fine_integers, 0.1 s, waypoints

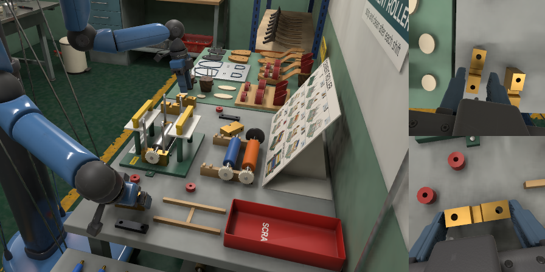R 426 -220 867, -4 60 -80, 100 7 0, 92. L 402 374 922, 21 -3 -98, -11 -99 0, 34. Base. Camera 745 -787 1467, -18 82 -54, 97 24 3
42566,-21988,86672,-17768,-19095,-5898,9198,40224,37362,92168,31058,-1755,3290,3369,0,0,0

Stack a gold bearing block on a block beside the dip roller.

42589,-21997,86629,-17858,-19007,-6018,6869,40302,37373,92159,31088,-1850,3246,3369,9,-1,0
